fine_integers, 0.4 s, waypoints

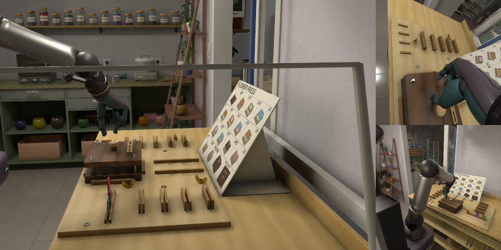R 497 56 128, -4 -6 -100, 61 79 -7, 21, tips 15 22 124, 16 71 125, 6 44 73, -10 40 65, -21 39 59. Base. Camera 615 -1172 427, 10 97 -23, 99 -11 -1
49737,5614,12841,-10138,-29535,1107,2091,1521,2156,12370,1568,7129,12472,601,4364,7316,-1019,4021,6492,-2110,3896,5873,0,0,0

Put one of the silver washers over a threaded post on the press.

48920,9785,11359,-18701,-24336,1516,3400,1534,1285,12476,1479,8003,12583,628,4372,7480,-1023,4052,6561,-2152,3926,5963,1,-1,0
